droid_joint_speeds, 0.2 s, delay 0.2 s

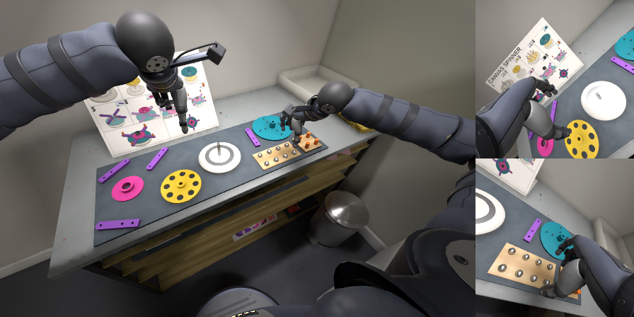R joints 74 76 -71 116 63 -67 45, 522 -346 955, 0 0 -100, 100 -1 0, 49, tips 15 1 124, 15 85 120, 6 44 75, -10 40 66, -21 39 60. L joints 102 17 -80 98 66 -94 76, 543 -15 1089, 0 0 -100, -100 3 0, 74, tips 15 -1 124, 24 -89 126, 6 -92 125, -10 -40 66, -21 -39 59. Torso joints 648. Base. Camera 125 -26 1358, 64 -22 -74, -32 -95 0

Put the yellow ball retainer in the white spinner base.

[-0.16, 0.00, -0.07, 0.01, -0.37, -0.18, 0.65, 0.74, 0.004, 0.028, -0.028, 0.004, -0.025, 0.001, 0.000, 0.000, 0.000, 0.000, 0.000, 0.000, 0.000, 0.000, 0.000, -0.38, 0.37, -0.20, 0.50, -0.37, 0.21, 0.10, 0.58, 0.000, -0.023, 0.001, 0.000, 0.016, 0.000, 0.000, 0.020, 0.000, 0.000, 0.000, 0.000, 0.000, 0.000, 0.000, -0.001, 0.000, 0.000, 0.00]
